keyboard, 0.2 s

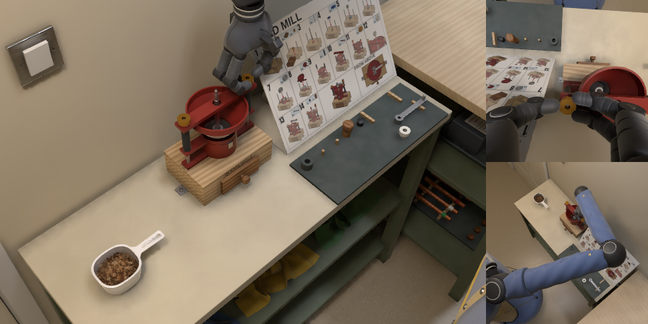R 14 880 940, 0 100 0, -74 0 -67, 18, tips 0 -23 158, 15 17 160, -15 18 160. Base. Camera 1095, 0 78 63, 100 0 0

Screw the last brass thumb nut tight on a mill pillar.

> d1 e20 x16 index 0 -1 -1 middle 0 -2 -1
